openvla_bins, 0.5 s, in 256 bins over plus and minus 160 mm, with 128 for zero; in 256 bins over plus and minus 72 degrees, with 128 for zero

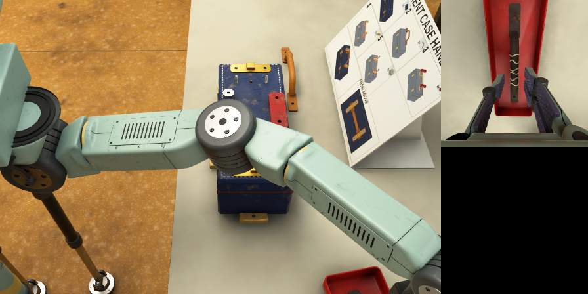R 271 307 709, 1 62 78, -98 17 -12, 36. Base. Camera 1639, -1 -62 -78

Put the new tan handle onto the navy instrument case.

123 57 178 128 130 130 76 128 128 128
